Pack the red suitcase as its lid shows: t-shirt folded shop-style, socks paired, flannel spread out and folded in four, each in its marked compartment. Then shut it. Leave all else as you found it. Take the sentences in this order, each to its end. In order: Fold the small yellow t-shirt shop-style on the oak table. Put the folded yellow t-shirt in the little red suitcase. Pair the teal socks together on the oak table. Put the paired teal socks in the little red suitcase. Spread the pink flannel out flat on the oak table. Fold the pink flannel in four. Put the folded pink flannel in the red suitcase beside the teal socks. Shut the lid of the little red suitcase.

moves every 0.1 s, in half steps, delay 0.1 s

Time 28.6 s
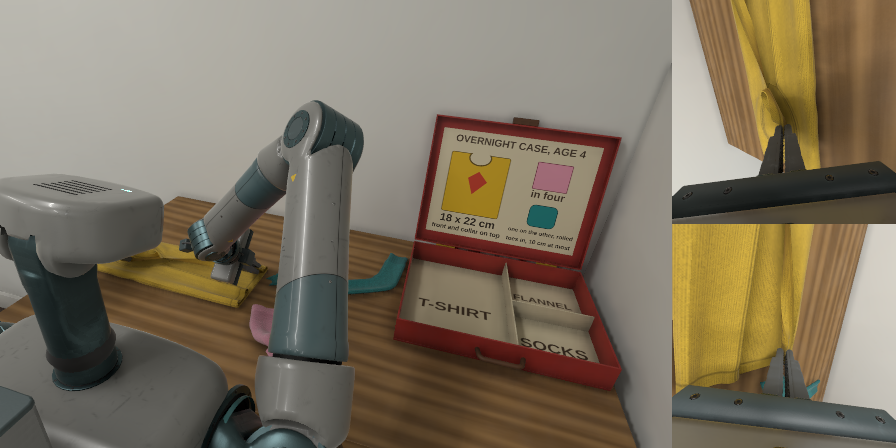C528 R458658475520571568520429568005e499549402 L377655477519575564479567428004e286608403

R501498498
hold
hold
L502498500502500500500
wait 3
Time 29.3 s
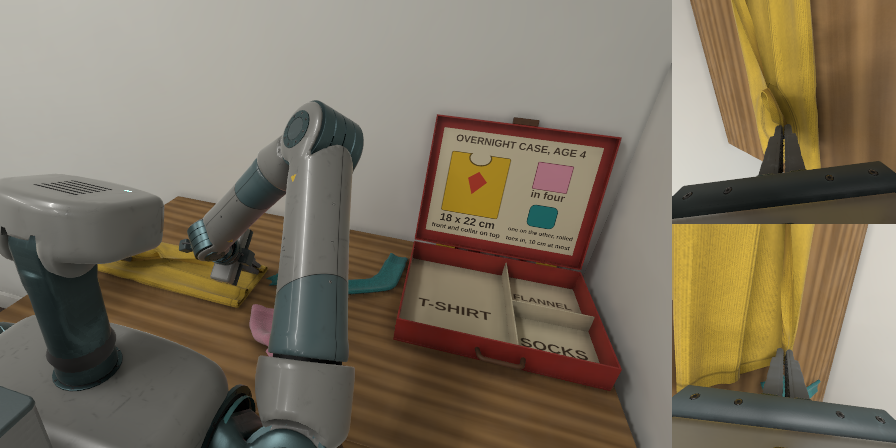C528 R458658475520571568520430568005e499549402 L378655477519574564479567429004e286608403

R502494501e508508506 L503486503
R503492505e519512510 L504474509e507496511
R504490507e526516512 L506466515e507490513
R504490507e524516513 L506468515
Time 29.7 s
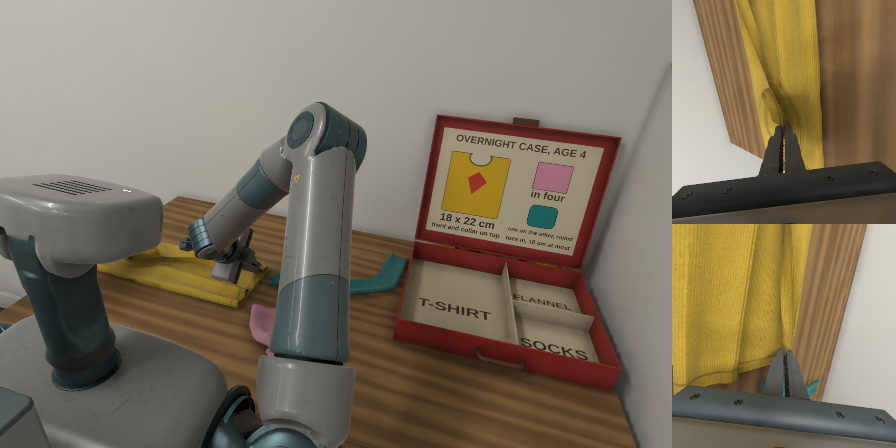C528 R459657475520571568520430568005e500550403 L378653478519574564480567429004e286607404

R504492507e517512510 L506478515
R504494507 L505490513
R504496507 L505500513
R504498507 L505504513
